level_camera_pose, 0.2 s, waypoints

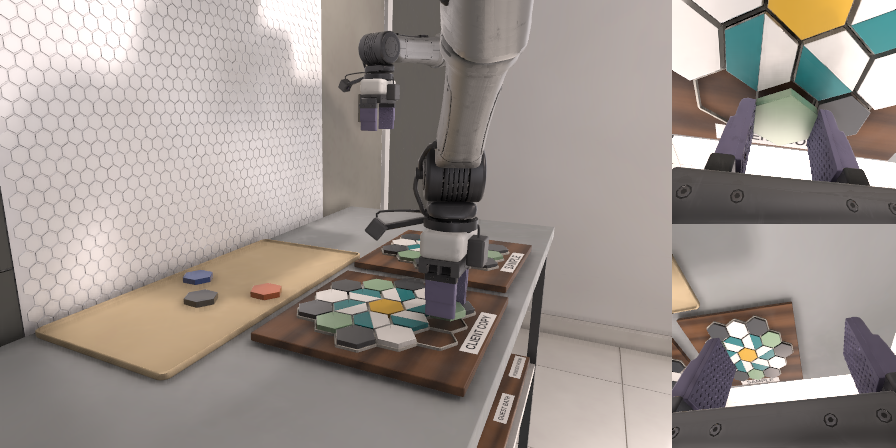R 100 44 1195, 0 100 0, 47 0 88, 94. L 150 257 623, 0 100 0, 47 0 88, 47. Base. Camera 309, 0 23 97, 100 0 0
R525511549500600500547500588094 L537564406500600500547500588047 B500500500

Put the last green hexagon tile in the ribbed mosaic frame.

L538567406500600500547500588037
